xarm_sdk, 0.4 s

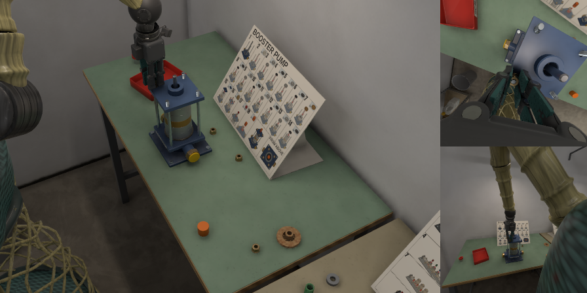R 479 -402 244, -1 0 -100, -68 -73 1, 15. Base. Camera -584 -813 1112, 69 14 -71, 20 -98 0
arm.set_servo_cartesian([479.4, -402.3, 243.8, 179.6, 0.4, -42.8])
arm.set_gripper_position(114)
base.move(0.0, 0.0, 0.0)

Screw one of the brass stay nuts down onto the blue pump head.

arm.set_servo_cartesian([480.5, -403.4, 243.2, 180.2, 0.0, 11.5])
arm.set_gripper_position(206)
base.move(0.1, 0.0, 0.0)
